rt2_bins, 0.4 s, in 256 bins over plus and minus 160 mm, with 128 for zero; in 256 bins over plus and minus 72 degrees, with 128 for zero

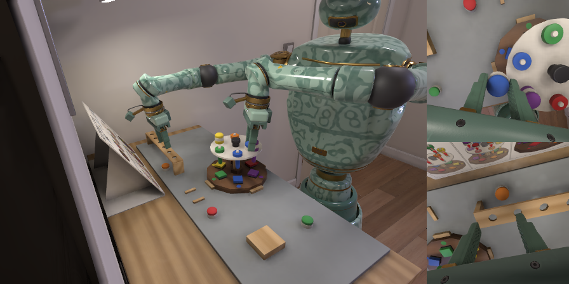R 594 -383 138, -14 2 -99, -19 -98 0, 53. L 480 -71 191, 11 -8 -99, -63 -78 -1, 31. Base. Camera 1019 376 550, -59 -67 -45, -73 68 -5

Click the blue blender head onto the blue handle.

0 133 117 82 129 129 130 131 129 95 118 128 128 128 210 128 128 128
